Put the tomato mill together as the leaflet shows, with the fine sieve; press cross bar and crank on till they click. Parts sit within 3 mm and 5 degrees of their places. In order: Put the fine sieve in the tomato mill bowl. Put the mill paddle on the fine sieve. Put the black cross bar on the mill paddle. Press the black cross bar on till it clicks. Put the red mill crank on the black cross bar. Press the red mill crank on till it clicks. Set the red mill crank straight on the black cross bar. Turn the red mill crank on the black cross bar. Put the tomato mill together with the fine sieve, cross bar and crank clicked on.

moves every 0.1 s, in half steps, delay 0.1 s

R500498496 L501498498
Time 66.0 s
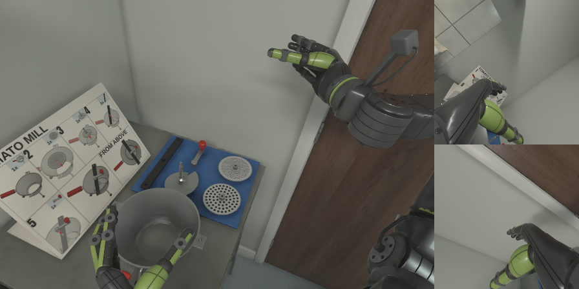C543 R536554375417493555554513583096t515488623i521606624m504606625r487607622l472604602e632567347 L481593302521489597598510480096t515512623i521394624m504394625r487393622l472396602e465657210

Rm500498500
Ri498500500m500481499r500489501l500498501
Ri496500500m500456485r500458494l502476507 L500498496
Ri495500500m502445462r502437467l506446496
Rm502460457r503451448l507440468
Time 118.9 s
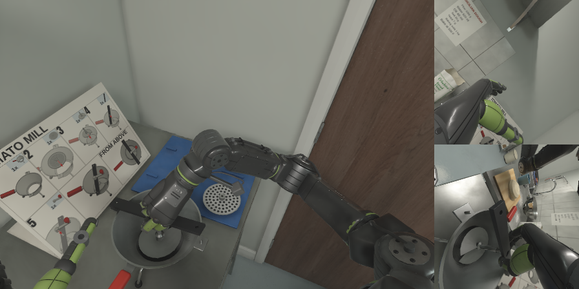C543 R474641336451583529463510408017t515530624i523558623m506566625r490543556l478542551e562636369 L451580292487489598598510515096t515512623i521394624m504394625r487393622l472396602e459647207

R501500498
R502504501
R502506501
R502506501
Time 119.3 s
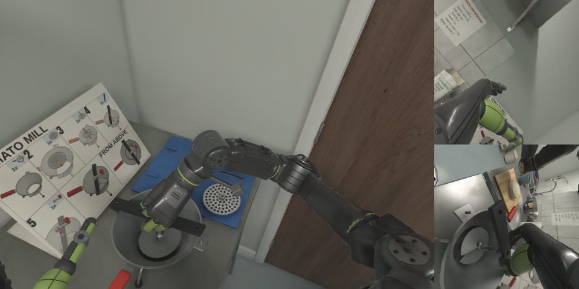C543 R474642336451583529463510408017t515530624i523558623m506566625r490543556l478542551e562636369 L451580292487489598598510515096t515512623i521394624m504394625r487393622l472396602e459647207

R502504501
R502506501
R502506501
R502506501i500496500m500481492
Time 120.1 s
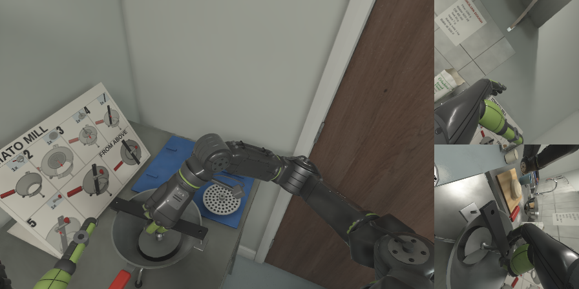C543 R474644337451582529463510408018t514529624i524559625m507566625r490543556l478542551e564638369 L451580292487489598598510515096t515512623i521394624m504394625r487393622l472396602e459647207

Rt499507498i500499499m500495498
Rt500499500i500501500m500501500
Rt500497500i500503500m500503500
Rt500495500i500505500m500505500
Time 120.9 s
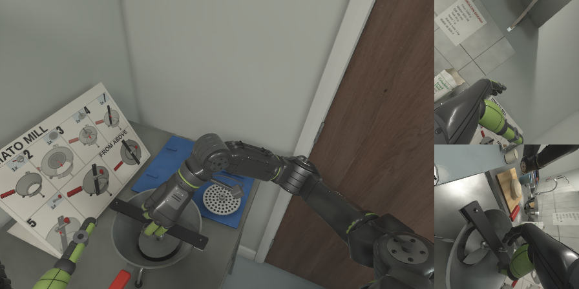C543 R474645337451583529463510408045t515517624i524578625m506577625r490542560l478540554e563638369 L450580292487489598598510515096t515512623i521394624m504394625r487393622l472396602e459647207

Rr500500504
Ri500497500r500500502l500500502
R501500498r500500502
R503502499r500500502
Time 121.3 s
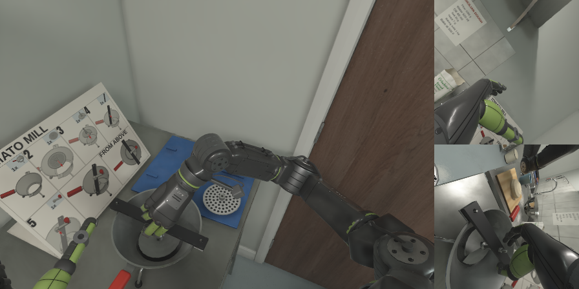C543 R474645337451583529463510408043t515518624i524576625m506576625r490541564l478540557e563638369 L450580292487489598598510515096t515512623i521394624m504394625r487393622l472396602e459647207

R503502499r500500502l500500502
R503502499r500499501
R501504498r500499501
R501504498l501499501
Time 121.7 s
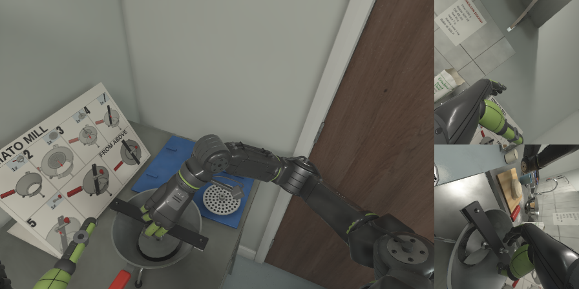C543 R474646337451583529463510408043t515518624i524576625m506576625r490540566l478540559e564638369 L450580292487489598598510515096t515512623i521394624m504394625r487393622l472396602e459647207

R503502499
hold
R501494498495500496500
R501490498489502489500
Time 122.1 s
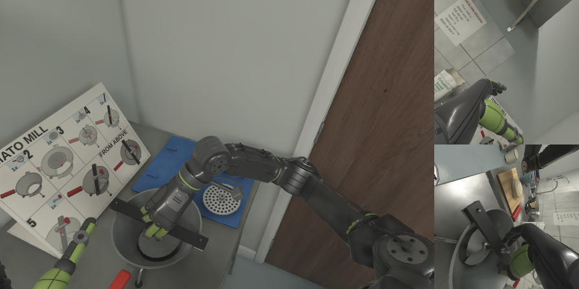C543 R474646337452584528463510407043t515518624i524576625m506576625r490540566l479539560e564638369 L451580292487489598598510515096t515512623i521394624m504394625r487393622l472396602e459647207

R498486499484502482500
R498482499479502478500
R499482497478502475500
R499484497479502478500
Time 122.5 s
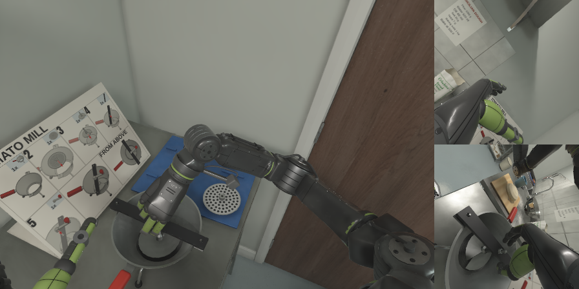C543 R474643336467593516463502407043t515518624i524576625m506576625r490540566l479539560e558635367 L450580292487489598598510515096t515512623i521394624m504394625r487393622l472396602e459647207

R501486498486502483500
R501490498489502489500
hold
R503498499499500497500
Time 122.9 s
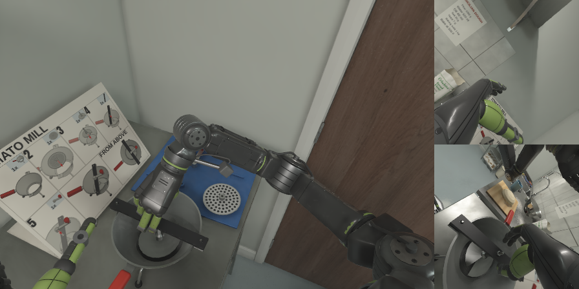C543 R474642336475597508462498408043t515518624i524576625m506576625r490540566l479539560e555634366 L450580292487489598598510515096t515512623i521394624m504394625r487393622l472396602e459647207

R503498499
hold
hold
R507500490492500503500
R512500477485498504500
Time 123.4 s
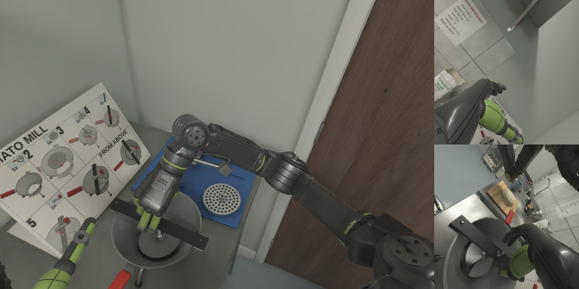C543 R474642336476597507462498408043t515518624i524576625m506576625r490540566l479539560e555634366 L450580292487489598598510515096t515512623i521394624m504394625r487393622l472396602e459647207

R516502468481494505500
R514502467478494506500
R511508474481496503500
R506512485488498502500
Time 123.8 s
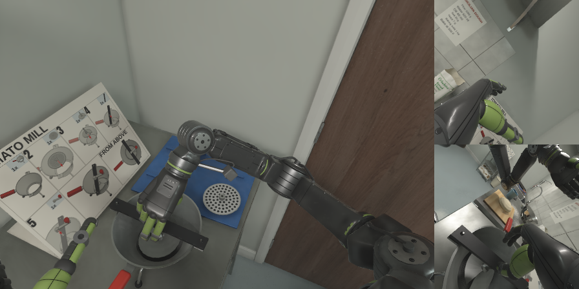C543 R477643329472596492465483408043t515518624i524576625m506576625r490540566l479539560e558640366 L451580292487489598598510514096t515512623i521394624m504394625r487393622l472396602e459647207

R505518493
R504524495
R502532496t502501501
R497538497t505500501
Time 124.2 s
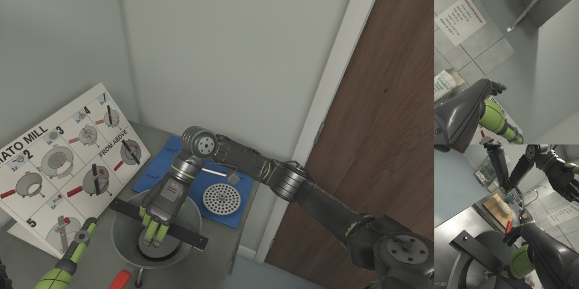C543 R478644328471595490466480408043t511518623i524576625m506576625r490540566l479539560e559641366 L451580292487489598598510514096t515512623i521394624m504394625r487393622l472396602e459647207

R494538498t507500502
R494534498t508500502
R493516497t509499502
R492498499497498497500t510499502
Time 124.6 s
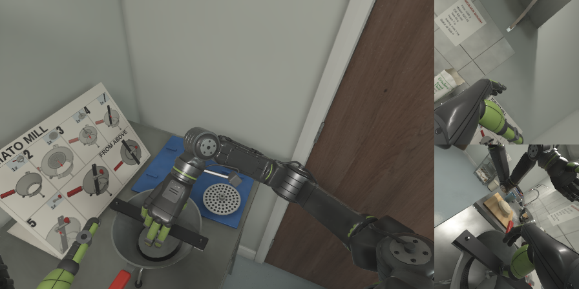C543 R478644328471595492466481408041t510520623i524576625m506576625r490540566l479539560e559641366 L451580292487489598598510514096t515512623i521394624m504394625r487393622l472396602e459647207

R490490509503500499500t510499502
R491488520513504499500t508499501
R494490530520506500500t503498501
R493496532522506500500t497499499
